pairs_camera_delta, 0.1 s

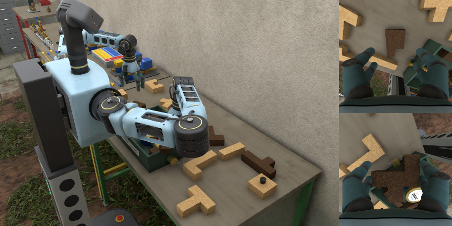R 25 100 1183, -10 89 45, -99 -6 -10, 98, tips 19 -57 131, 19 57 131, -19 62 130, -19 -62 130. L -188 -141 1558, 3 85 53, 84 26 -47, 84, tips 19 50 131, 19 -50 131, -19 -50 131, -19 50 131. Base. Camera 1660, -3 -85 -53

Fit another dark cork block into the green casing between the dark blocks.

R: position x=+4 y=-37 z=+37 rotation rx=+6.0 ry=-22.7 rz=-21.2 grip=+1 thumb thumb_x=+0 thumb_y=+0 thumb_z=+0 index index_x=+0 index_y=+0 index_z=+0 middle middle_x=+0 middle_y=-26 middle_z=+4 ring ring_x=+0 ring_y=+26 ring_z=+4 | L: position x=+0 y=+0 z=+0 rotation rx=+0.0 ry=+0.0 rz=+0.0 grip=+1 thumb thumb_x=+0 thumb_y=+0 thumb_z=+0 index index_x=+0 index_y=+0 index_z=+0 middle middle_x=+0 middle_y=+0 middle_z=+0 ring ring_x=+0 ring_y=+0 ring_z=+0 | base forward=+0 left=+0 turn_left=+0.0
